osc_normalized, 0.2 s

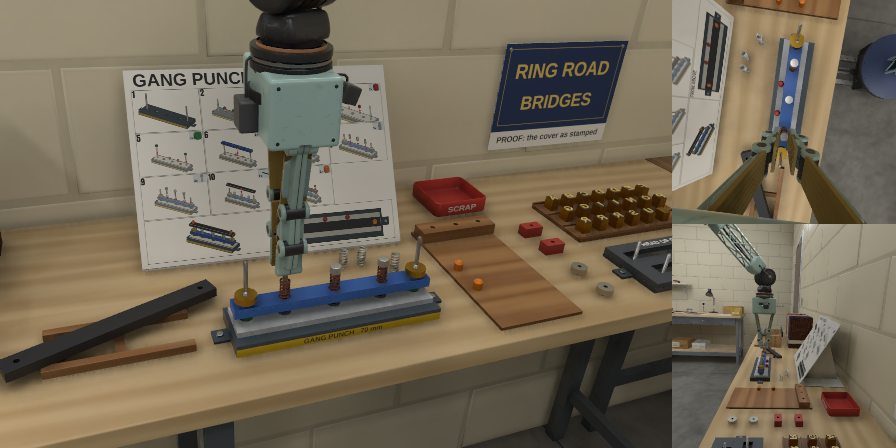R 794 443 117, 0 0 -100, -100 -1 0, 14. Camera 142 645 533, 81 -33 -48, -35 -94 6

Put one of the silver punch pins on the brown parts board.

[0.003, -0.017, 0.192, 0.000, 0.000, 0.000, 1.00]
